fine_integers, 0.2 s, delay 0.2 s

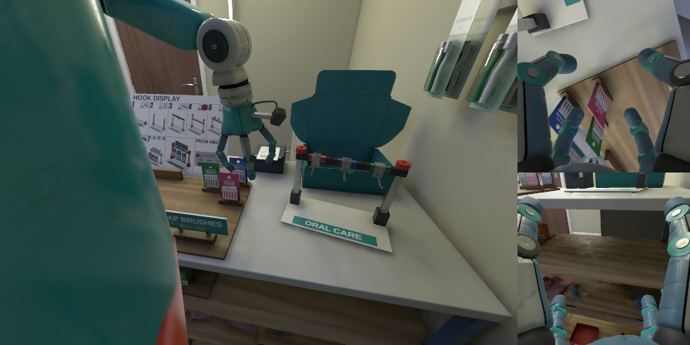R 301 -62 815, 48 88 5, 62 -29 -73, 126, tips 0 -73 123, 72 0 123, 0 72 123, -72 0 123. L 308 399 1036, 15 -4 -99, -44 -90 -2, 74, tips 0 48 123, 41 0 123, 0 -39 123, -40 0 123. Base. Head 57 30. Camera 124 76 1227, 47 73 -50, 84 -54 0
30086,-6195,81500,-15896,-2021,-9937,12610,0,-7258,12321,7240,0,12327,0,7245,12325,-7240,0,12327,30815,39896,103641,30426,-7004,2401,7399,0,4825,12349,4074,0,12349,0,-3915,12331,-4003,0,12349,0,0,0,9982,5272

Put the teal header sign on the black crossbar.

30108,-6200,81493,-15907,-2019,-9935,12610,0,-7253,12323,7235,0,12329,0,7235,12329,-7235,0,12329,20873,42071,98619,31231,-1929,1033,3995,0,3074,12351,2080,0,12357,0,-1936,12338,-2029,0,12355,-4,5,0,9956,5272
